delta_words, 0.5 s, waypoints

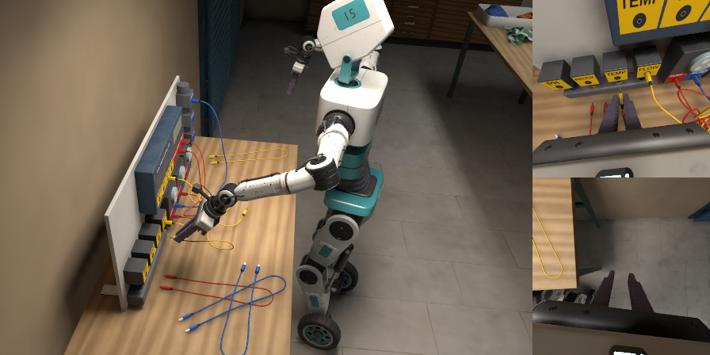R 179 1083 2198, -24 97 6, 26 0 97, 32. L -224 1141 1195, -64 77 6, 8 -1 100, 12. Base. Camera 1274, 3 59 80, 100 -6 0

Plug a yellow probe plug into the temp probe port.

R right 0 L left 22 away 1 ccw 1 close 12 B500500500
